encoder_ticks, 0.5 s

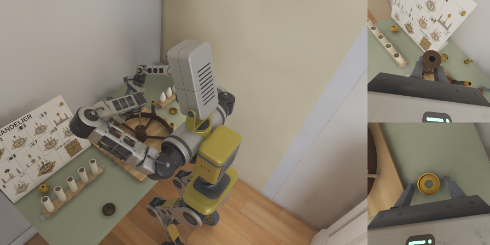R joints 86 20 -120 37 -35 60 -81, 621 -169 18, 9 47 -88, 98 -17 1, 76. L joints 126 24 -115 123 -104 97 130, 436 157 237, 59 46 -67, 62 -79 0, 25. Torso joints 332. Base. Camera -284 627 1147, 36 -57 -74, -79 -61 8
3030,2279,679,2466,1648,2735,1130,76,3482,2325,741,3452,868,3155,3532,25,332,0,0,2048

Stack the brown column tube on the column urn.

3031,2280,679,2468,1647,2734,1131,76,3546,2281,912,3482,908,3070,3321,15,331,0,0,2048
